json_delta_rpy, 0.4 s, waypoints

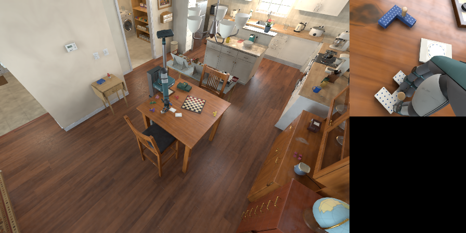R 361 -280 34, -35 -46 -81, 24 80 -56, 22, tips 15 26 125, 24 65 125, 6 61 123. Base. Camera 1408 -1219 1535, -44 49 -76, 73 68 1

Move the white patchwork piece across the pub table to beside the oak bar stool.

{"arm": {"position": {"x": 0.1, "y": 1.2, "z": 17.2}, "grip": 0.31, "thumb": {"thumb_x": 0.2, "thumb_y": 0.1, "thumb_z": -0.5}, "index": {"index_x": 0.0, "index_y": 1.6, "index_z": 0.1}, "middle": {"middle_x": 0.0, "middle_y": 13.5, "middle_z": 2.5}}}
